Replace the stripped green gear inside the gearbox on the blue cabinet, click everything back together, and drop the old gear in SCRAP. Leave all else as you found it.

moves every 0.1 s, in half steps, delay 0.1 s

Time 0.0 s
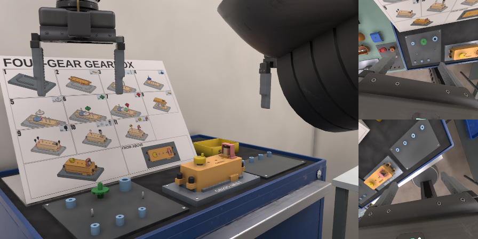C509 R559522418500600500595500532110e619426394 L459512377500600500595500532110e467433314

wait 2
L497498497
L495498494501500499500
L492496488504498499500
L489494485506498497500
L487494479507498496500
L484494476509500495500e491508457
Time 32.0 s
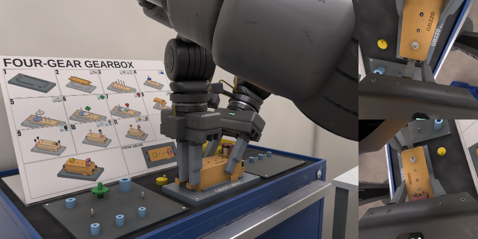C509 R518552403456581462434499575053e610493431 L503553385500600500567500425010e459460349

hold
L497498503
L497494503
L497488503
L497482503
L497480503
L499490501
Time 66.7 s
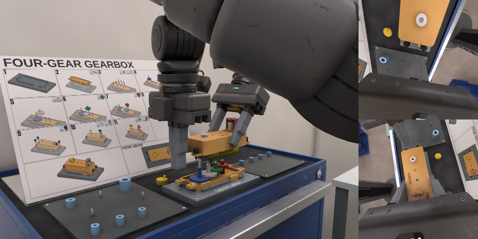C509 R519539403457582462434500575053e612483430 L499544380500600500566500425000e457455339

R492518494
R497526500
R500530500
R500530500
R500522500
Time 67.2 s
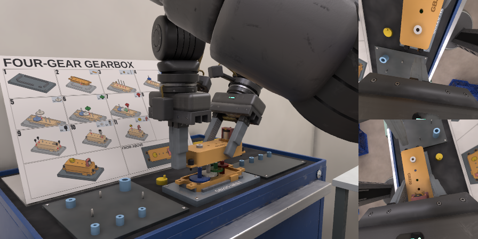C509 R518545402456581462434500575053e611487430 L499544380500600500566500425000e457455339

R501512501
hold
R503500500
hold
hold
hold
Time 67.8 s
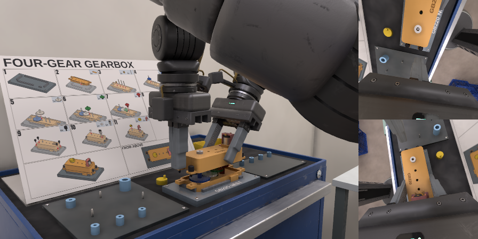C509 R518547402456581462434500575053e611489430 L499544380500600500566500425000e457455339

hold
R500502500
R500506500
R500510500
R500510500
R500512500
R501512499
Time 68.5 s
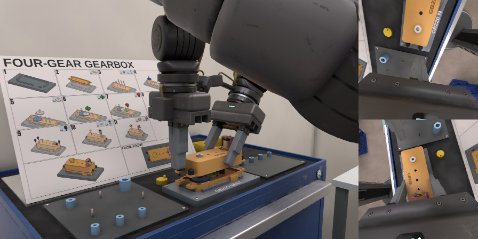C509 R518549403456581462434500575053e610490431 L499544380500600500566500425000e457455339

R501514499
R500512500
R500512500
R500510500
hold
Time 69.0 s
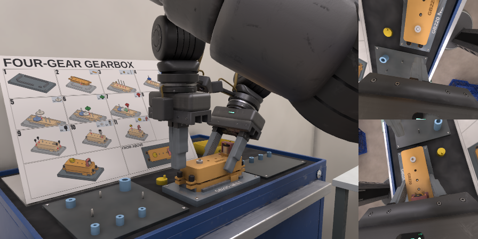C509 R518552402456581462434500575053e610492431 L499544380500600500566500425000e457455339

hold
hold
R503500500
hold
hold
R500500500500500500515
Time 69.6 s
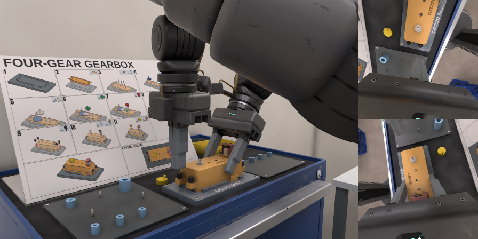C509 R518552403456581462434500575053e611492431 L499544380500600500566500425000e457455339

hold
hold
hold
R503498500
R511486509
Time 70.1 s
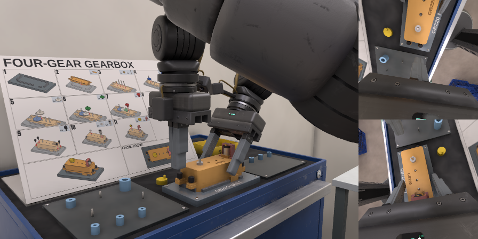C509 R518552403456581462434500575068e611492431 L499544380500600500566500425000e457455339

R523474520501500499500
R545464538506500492500
R561464550512500486500e529440506
R566470556517500480500e524434500 L508500506
R561482550518500478460e512438492 L516502512
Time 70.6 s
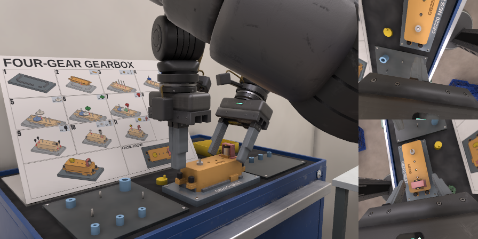C509 R527546410461586466434500575068e617483433 L499544380500600500566500425000e457454340

R542498526515500481460 L523506520
R524510503514500485460 L523512522
R505518479511500488460 L519516518
R499520472508500490462 L512516511
R496514477 L505512503
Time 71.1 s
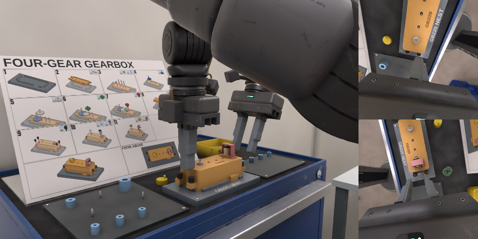C509 R534546413473593476434500575016e614477430 L503547385500600500566500425000e461455346

R499506490503500497500
hold
hold
hold
hold
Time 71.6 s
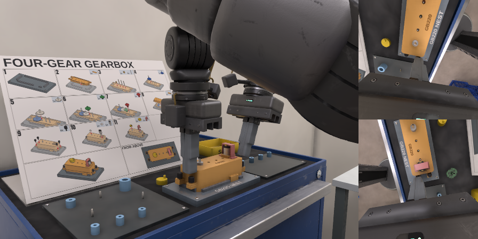C509 R534548411474594478434500575000e613477429 L504548385500600500566500425000e461455347

hold
R499510499 L500508500
R501520499 L500516500
R501528499 L500524500
R500528500 L500526500
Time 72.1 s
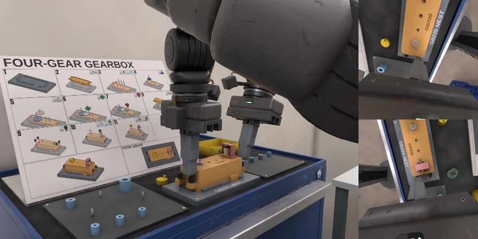C509 R534550411474594478434500575000e613479430 L504550385500600500566500425000e460457348

R500528500 L500526500
R500534500499500499500 L500532500
L500532500
R499532501
hold
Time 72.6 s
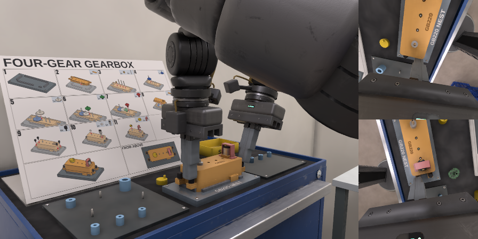C509 R534551411472593478434498575000e614480431 L504550385499600502566502425000e460458349

hold
hold
R499518501 L500516500
R499504501 L500504500e503494500
R499494501 L500494500
R497486503 L498486504
